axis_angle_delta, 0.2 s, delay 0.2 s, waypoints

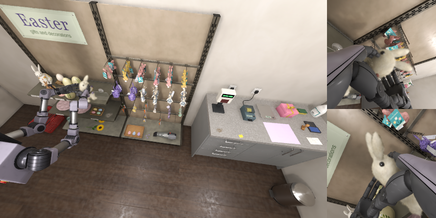R 686 -69 299, 37 93 -1, 91 -36 -20, 96, tips 14 -4 125, 30 143 97, 5 154 102, -20 145 98, -44 122 86. L 687 -36 297, -12 -99 9, -96 14 24, 96, tips 15 12 123, 27 -119 115, 5 -133 115, -15 -97 119, -42 -112 96. Base. Camera -83 -939 1194, 60 4 -80, 13 -99 5

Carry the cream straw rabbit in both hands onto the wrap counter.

right position: 0.1 0.1 0.1; rotation: 0.41 -0.03 0.91 0.5; thumb: 0.0 0.1 0.0; index: 0.1 0.0 0.1; middle: 0.0 0.0 -0.1; ring: 0.1 -0.1 -0.1; little: 0.0 0.0 0.0
left position: 0.0 -0.1 0.1; rotation: -0.47 -0.53 -0.70 0.6; thumb: 0.0 0.0 0.0; index: 0.0 0.0 -0.1; middle: 0.0 1.2 1.0; ring: 0.1 0.7 0.4; little: 0.0 -0.2 -0.2
base: -18.9 -0.1 0.1
